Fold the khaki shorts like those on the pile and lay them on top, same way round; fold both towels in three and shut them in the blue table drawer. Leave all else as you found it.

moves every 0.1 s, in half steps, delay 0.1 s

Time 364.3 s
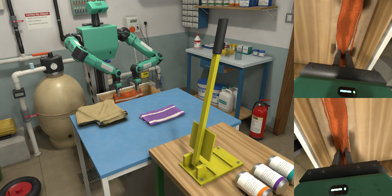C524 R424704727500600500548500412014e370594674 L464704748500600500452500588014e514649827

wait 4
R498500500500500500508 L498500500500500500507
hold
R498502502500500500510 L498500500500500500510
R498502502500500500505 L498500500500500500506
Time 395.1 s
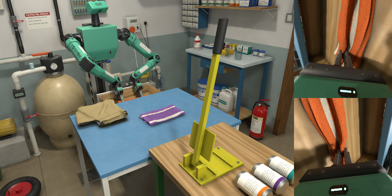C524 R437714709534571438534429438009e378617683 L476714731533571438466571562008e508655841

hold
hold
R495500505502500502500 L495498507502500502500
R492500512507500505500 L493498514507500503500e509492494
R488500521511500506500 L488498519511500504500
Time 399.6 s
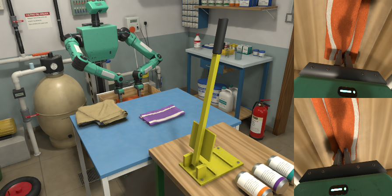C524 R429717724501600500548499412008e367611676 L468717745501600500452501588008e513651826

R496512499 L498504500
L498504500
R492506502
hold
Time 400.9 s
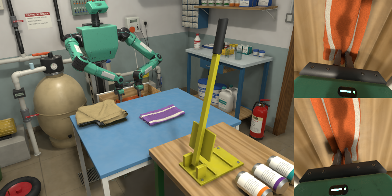C524 R429718724501600500548500412011e367612676 L468718745500600500452500588013e512651827

hold
R496502501500500500505 L498500500500500500504
R494502501 L498500502
hold
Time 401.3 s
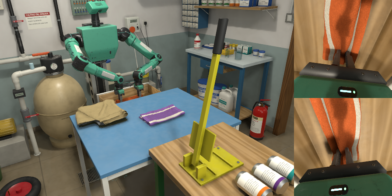C524 R429718724501600500548500412016e367612676 L468718746500600500452500588017e512651827

R496502501 L498500500500500500497
hold
hold
R496502501500500500507 L498498502500500500508
R495502503 L496500503
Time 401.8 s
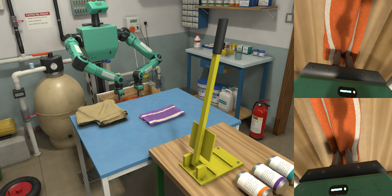C524 R429718724501600500548500412016e367612676 L468718745500600500452500588015e512651827

R495502503500500500507 L496500503500500500507
R495502503 L497500505
R495502503498500500506 L497500505500500500507
R493502506 L495500505
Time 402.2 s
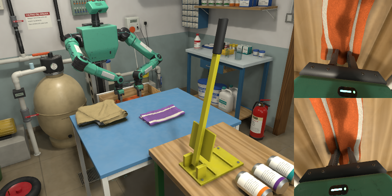C524 R428718725501600500548500412029e367612676 L468718746500600500453500588029e513651827

R493500506500500502507 L495498505500500500506
R493500506 L495500505
R495500505500500500506 L497500505500500500507
R495502505 L495500505
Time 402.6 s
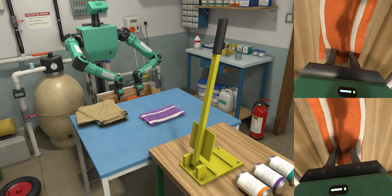C524 R428718726500600500548500412048e367612676 L467718747500600500452500588048e513651828

R495500505500500500506 L496498503500500500506
L497500505
R496500503500500500507 L497500505502500500507
R497500505 L495500505
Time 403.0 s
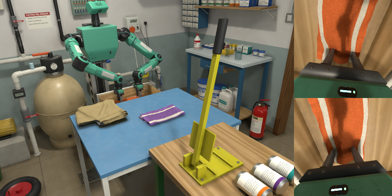C524 R427718727500600500548500412054e367612676 L467718748500600500452500588054e513651829

R497500505500500500503 L496500503500500500503
R497500505 L496500503
R496500503
hold
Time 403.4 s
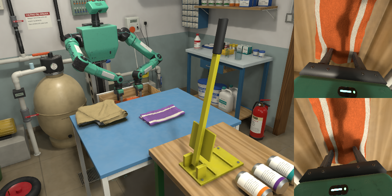C524 R427718727500600500548500412065e367612676 L466718748500600500453500588064e513651829

hold
R498488502 L496486503
R498474502500500500503 L496472501500500500503
R498460500 L498460500
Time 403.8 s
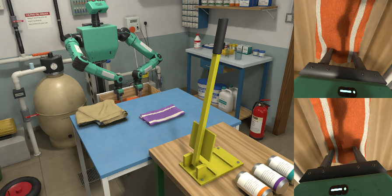C524 R427716728500600500548500412067e367611676 L466715749500600500453500588065e513650829

R498450498500500500506 L500452500500500500508
R498444500 L502450502
R498444500500500500505 L507452503500500498505
R498446500e496460491 L511452506
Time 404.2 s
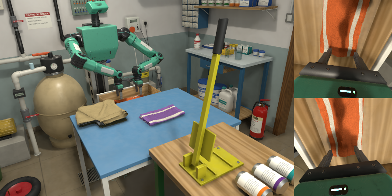C524 R427706727500600500548500412078e366606674 L467707749500600500453500588078e515648829

R498446502e498458492 L513454505
R498456502 L511464504
R498472500 L507476503
R498484500
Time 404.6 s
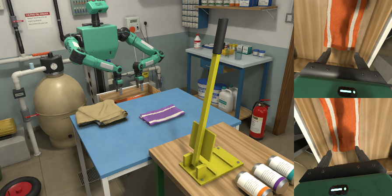C524 R427696728500600500548500412078e366598672 L470698750501600500453501588078e518644829

R498494500500500500503
L498498500
hold
hold
hold
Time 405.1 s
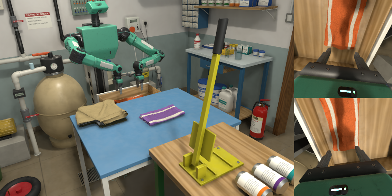C524 R427695727500600500548500412081e366597672 L470697750500600500453500588078e518643830

R501502494502500500497 L500502492502498502500
R505508487504500501500 L504506481504498501494
R508514480504500501494 L506508470505500503500
R511516475505500503489 L507510464505500503495
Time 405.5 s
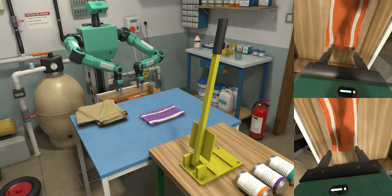C524 R428697725499600502548502412072e365598672 L471699746499600502452497588072e518645826

R511518473507500503500 L510512461505500503500
R513520473507500503494 L508514462507500503493
R511522473507500503500 L509516463507500503500
R512522477509500504490 L507518466507500505490
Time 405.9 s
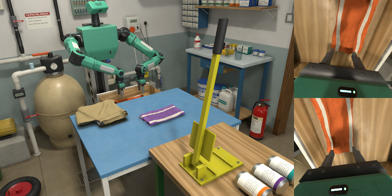C524 R432702719496600507548508413061e364601672 L474702738496600507452492588060e516647818

R508528480509500504500 L506522470509500506500
R507534484509500504500 L505528476511500504500
R502538491507500503500 L502534487507500503500
R500540498502500502497 L500538498502500502497
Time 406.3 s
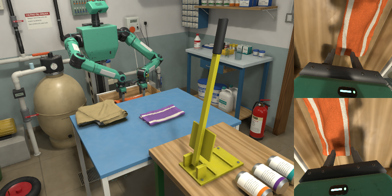C524 R434709715493599514548515413051e364608673 L475708732493599514453484587050e513649812

R496544503 L499540504
R496540503 L498538502
R496524501 L498524500
L498508500
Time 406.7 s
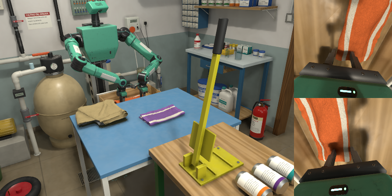C524 R433717716492599514548516413048e365613675 L475716733492599514453484587047e511651812

hold
R498498502500500500497
hold
R498500500 L498500500
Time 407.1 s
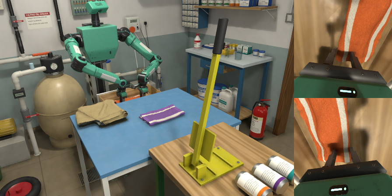C524 R433717716492599514548516413045e365613675 L475716733492599514453484587047e511651812

hold
R498500500 L496500501
R498506502 L496506503
R496512503500500500503 L498512502
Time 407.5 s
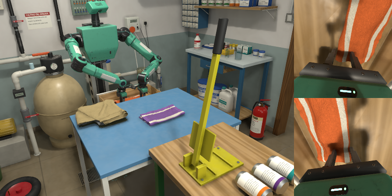C524 R433717715492599514548516413045e365613675 L475717733492599514453484587047e511651812

R496510503
R498502500
R498498500500500500497
hold
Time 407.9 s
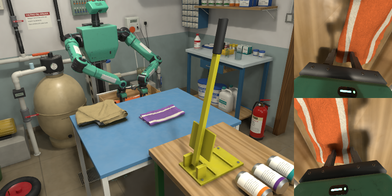C524 R433719716492599514548516413048e365614676 L475718733492599514453484587047e511652812

L498500500
hold
hold
hold
R498500502500500498497 L496498503500500500496
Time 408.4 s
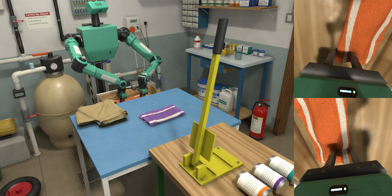C524 R433719716492599514548516413045e365614676 L475719733492599514453484587047e510652812

R496500503500500498504 L496498503500500500493
R495500505500500500504 L497500505500500498494
R495500505500500500504 L495500507500500498493
R495500507500500500504 L495500507500500500493
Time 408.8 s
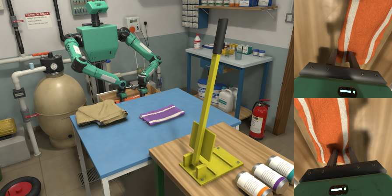C524 R433719716492599514548516413033e365614676 L475719733493599514453484587034e511652813

R495500507500500500504 L495498507500500500493
R495498507500500500504 L495498507
R495498507500500500504 L495498507500500500493
R495498507500500500504 L493498507
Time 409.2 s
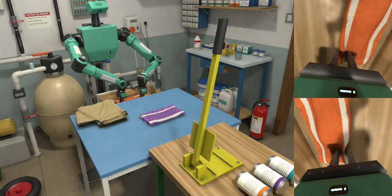C524 R432719718492599514547516413022e365614676 L474718735493599514453484587020e511652814

R493498507500500500504 L493498507500500500493
R493500507500500500504 L495498507
R495500507500500500504 L497498507500500500495
R495500505500500500504 L497498505
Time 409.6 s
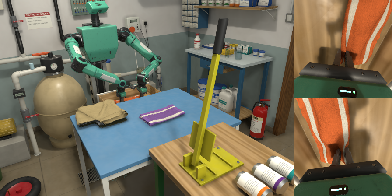C524 R431718719492599514547516413015e365614676 L473718736492599514453484587009e511652815

R495500503500500500504 L497500505
R496500503500500500504
hold
hold
R498500500500500500504 L498498500500500498497
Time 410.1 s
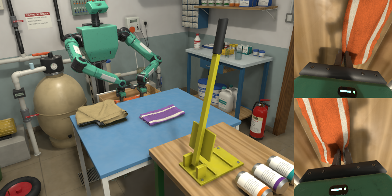C524 R431718720492599514547516413013e365614676 L473718737492599514453484587009e511652815

hold
L498498502500500500497
R496500503
hold
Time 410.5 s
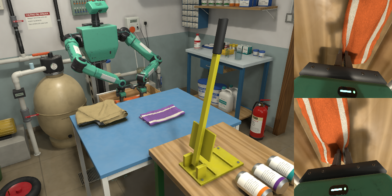C524 R431718719492599514547516413013e365614676 L473718737493599514453484587007e511652815

hold
R498500500
L498500500500500500497
L498500502500500500504
hold
hold
L498500500
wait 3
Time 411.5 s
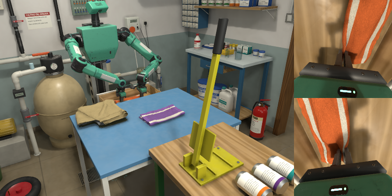C524 R431718720492599514547516413013e365614676 L473718737492599514453484587006e511652815

hold
R500494498502500502500 L500494498502500502500
R503488493507500503500e500494498 L503488493507500503500
R507484484509500504500 L507484484509500504500
R510484478511500506500 L510484480509500504500
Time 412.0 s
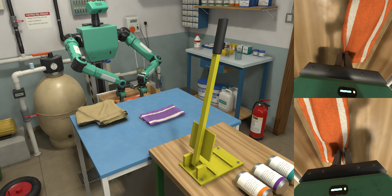C524 R432717718491598517547519414013e365614675 L473717736491598517453481586006e511652814

R511486475511500504500 L509486476509500504500
R513488475509500504500 L511488473507500505500
R513492473507500503500 L513492473507500503500
R513494473505500503500 L513492475505500503500
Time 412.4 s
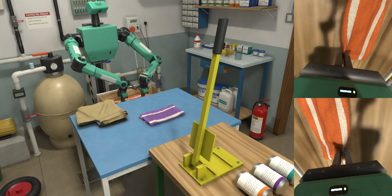C524 R435714713487596523546527415012e365614675 L476714730487596523454474585006e510651807

R512494471505500503500 L513494475505500503500
R513494473504500501500 L513494473504500501500
R510496478502500502500 L510496480504500501500
R507498486502500502500 L505496487
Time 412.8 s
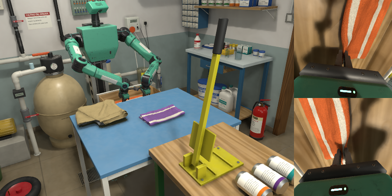C524 R438714707486595526546530416012e366615676 L479714724486595527454470584006e509650801

R503498493 L503498493
hold
hold
hold
hold
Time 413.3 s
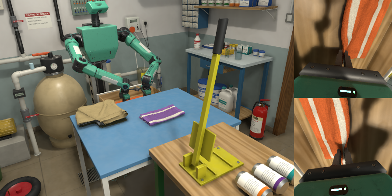C524 R439714705485595527546531417012e366615676 L480714723485595527454469584006e509650799

R496486503 L496486503498500498500
R495474505498500498500 L495474505
R494462511495500497500 L494462509495500497500
R491456516493500497500 L491456514493500497500
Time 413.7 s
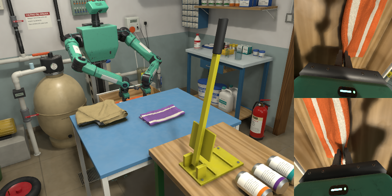C524 R438709706486596525546529416012e365612675 L480709724487596525454472584006e510649801

R489454518493500497500 L488454519493500497500
R488456521493500497500 L486456521495500497500e518484517
R485458526493500495500 L485458526493500495500
R483460528491500494500 L483460528491500494500
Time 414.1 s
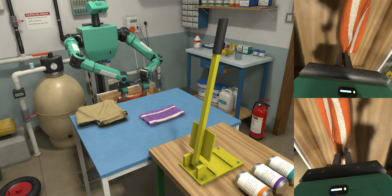C524 R436700711489597520547523415012e363604672 L477700728489597520453478586006e514646806

R482462530491500494500e496462493 L482464530491500494500
R482466532491500496500 L482464530491500496500
R480468533491500496500 L480468533491500496500
R481470535491500494500 L481470535491500494500
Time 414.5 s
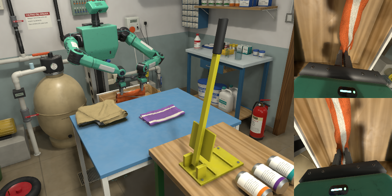C524 R433694717492599514547516413012e362598671 L474693734493599513453485587006e516644811

R481472535491500494500 L479470535491500494500
R481472537489500494500 L479472535491500494500
R479474537489500494500 L477474535489500494500
R479474537489500494500 L479476535489500494500
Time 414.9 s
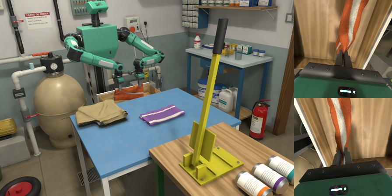C524 R429688724497600506548507412012e363593671 L470688742497600506452493588006e518643817

R482482530491500496500 L481482528491500496500
R488488521493500497500 L488488521495500497500
R494494509
R496496503498500498500 L496496503
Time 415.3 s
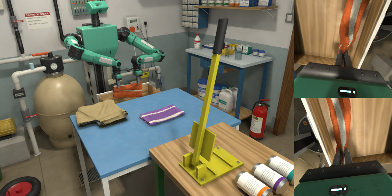C524 R426685730499600501548501412012e365590671 L467684747500600500452500588006e520641823

hold
hold
hold
hold
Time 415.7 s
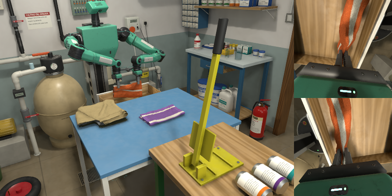C524 R426684730500600500548500412012e365589671 L467684747500600501452499588006e520641823

hold
hold
hold
hold
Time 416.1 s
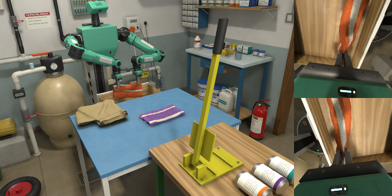C524 R426684730500600500548500412012e365589671 L467684747500600501452499588006e520641823

hold
hold
hold
hold
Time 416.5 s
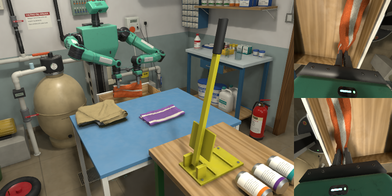C524 R426684730500600500548500412012e365589671 L467684747500600501452499588006e520641823

hold
hold
hold
hold
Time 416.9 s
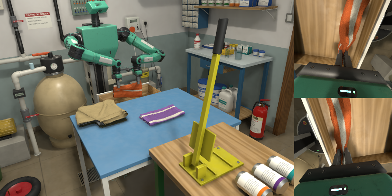C524 R426684730500600500548500412012e365589671 L467684747500600501452499588006e520641823

hold
hold
hold
R493500507 L494500509
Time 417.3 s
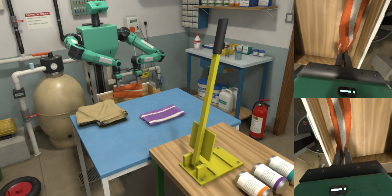C524 R426684730500600500548500412012e365589671 L467684747500600501452499588006e520641823

R489502517 L488502519
R486504523 L483502528
R483504528 L480504533
R482508530 L481508535
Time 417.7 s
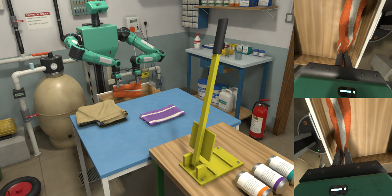C524 R424685733500600500548500412012e366590672 L465685752500600501452499588006e520641825

R482512530e511508504 L480512533
R485520526502500500500 L482520530
R488526521504498501500 L483526526504502501500
R492532512509500504500 L491530514509500504500
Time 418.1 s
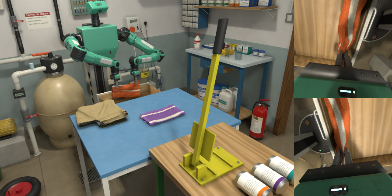C524 R421689739500600501548501412012e368593673 L461689758500600501452499588006e519642830

R496534501511500506500 L498532500511500506500
R502530487513500505500 L504530489512500508500
R508526480514500507500 L509526482512500508500
R510524478514500507500 L510524478514500507500
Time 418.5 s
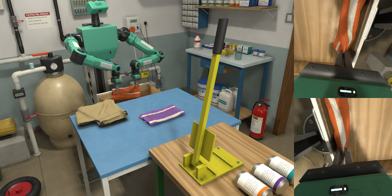C524 R421696738495599510548511413012e366599673 L461696758495599510453489587006e518644829

R512524477514500507500 L510524478514500507500
R512524477514500507500 L512524477514500507500
R510522478513500505500 L512522477513500505500
R509522476513500505500 L512522477513500505500
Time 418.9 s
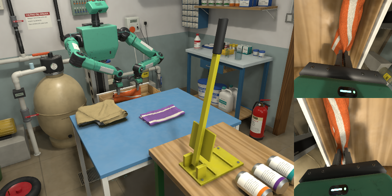C524 R424702732489597521547523415012e363605673 L465702752489597521454476585006e516647822

R509522476514500507504 L511522475511500506500
R511522475514500507500 L511520475512500508500
R512522477514500507500 L512520477514500507500
R511520475516500507500 L512520477516500507500
